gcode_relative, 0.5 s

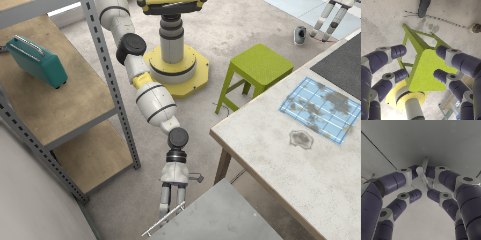R 1276 -139 61, 93 -19 -32, 32 -6 95, 0, tips 30 -11 235, 29 12 235, -29 26 235, -29 -10 235. L 519 707 302, 18 -27 -94, 72 -61 32, 60, tips 30 43 235, 29 -43 235, -29 -43 235, -29 42 235. Camera 1534 -134 1076, -59 7 -80, 13 99 -1

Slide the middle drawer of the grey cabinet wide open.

T1 G91 G1 X-7.3 Y-3.8 Z0.2 A-0.2 B-0.3 C-1.4 S0.0
T1 M100 (thumb) 0.0 -0.5 -0.9
T1 M100 (index) 0.0 -0.1 -0.6
T1 M100 (middle) 0.0 -2.5 -0.9
T1 M100 (ring) 0.0 -0.1 -0.6
T2 G91 G1 X0.5 Y-0.4 Z0.0 A0.0 B0.0 C0.0 S60.1
